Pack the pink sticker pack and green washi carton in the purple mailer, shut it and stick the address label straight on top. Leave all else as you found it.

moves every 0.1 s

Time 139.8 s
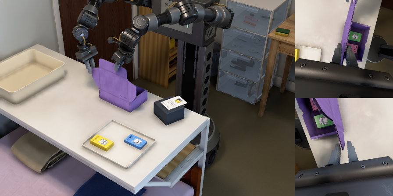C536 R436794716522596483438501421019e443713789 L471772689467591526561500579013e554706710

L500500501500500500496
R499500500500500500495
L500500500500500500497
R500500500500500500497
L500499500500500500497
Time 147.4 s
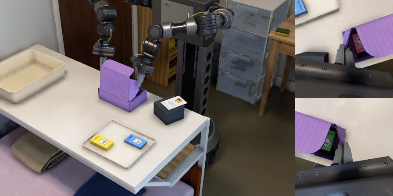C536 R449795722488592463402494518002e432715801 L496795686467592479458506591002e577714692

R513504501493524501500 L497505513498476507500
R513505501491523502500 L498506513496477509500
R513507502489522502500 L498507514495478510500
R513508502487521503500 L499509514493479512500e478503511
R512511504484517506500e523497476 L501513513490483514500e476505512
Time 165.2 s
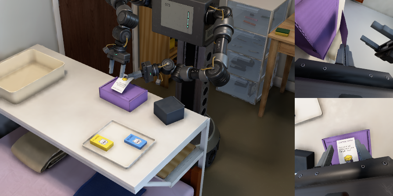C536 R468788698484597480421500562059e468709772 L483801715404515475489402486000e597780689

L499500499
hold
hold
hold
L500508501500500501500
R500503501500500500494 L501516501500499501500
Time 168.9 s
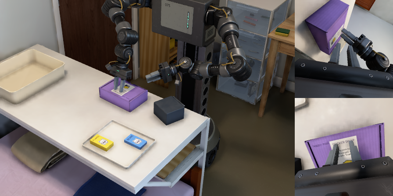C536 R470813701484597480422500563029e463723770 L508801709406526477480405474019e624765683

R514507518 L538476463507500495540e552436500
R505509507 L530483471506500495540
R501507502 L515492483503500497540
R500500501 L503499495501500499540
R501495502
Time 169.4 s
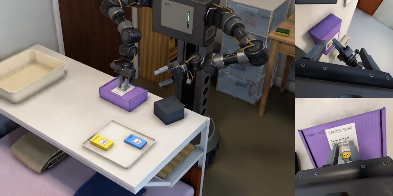C536 R475815707484597480422500563029e461723771 L521792696408534479474409467099e640747683

R506493509
R516494519
R518501522
R512507515
R504509506
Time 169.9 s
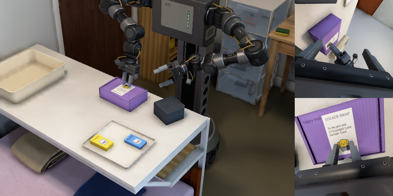C536 R481814715484597480422500563029e459721772 L521792696408533479475409467110e640747683

R501506501
L500500500
hold
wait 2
R498483499
R494465497500500500540
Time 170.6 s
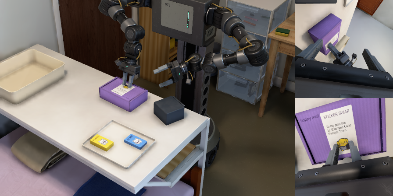C536 R481815715484597480422500563029e459721772 L521792696408534479474409467110e640747683

R489452493500500500540e502467510
R484453491500500500540
R479456487500500500540
R476459485500500500540
R474461484500500500540
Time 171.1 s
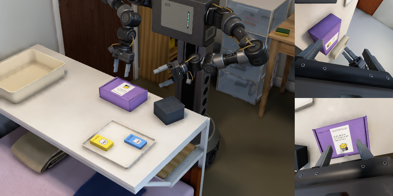C536 R474793710484597480422500563065e460707777 L521792696408533479475409467110e640747683

R475463485500500500538
R483476490
R493490496
hold
hold
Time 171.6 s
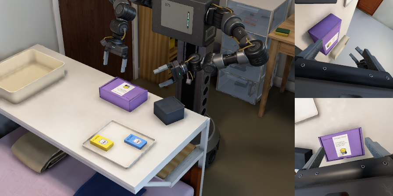C536 R466781705484597480422500563110e462703778 L521792696408534479474409467110e640747683

hold
hold
hold
hold
hold
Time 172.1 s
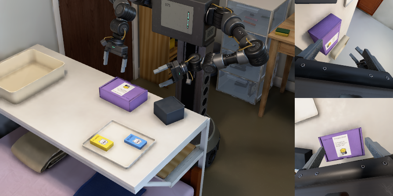C536 R466781705484597480422500563110e462703778 L521792696408534479474409467110e640747683

hold
hold
hold
hold
hold
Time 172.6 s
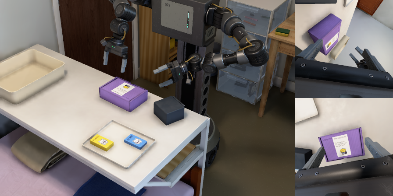C536 R466781705484597480422500563110e462703778 L521792696408534479474409467110e640747683

done
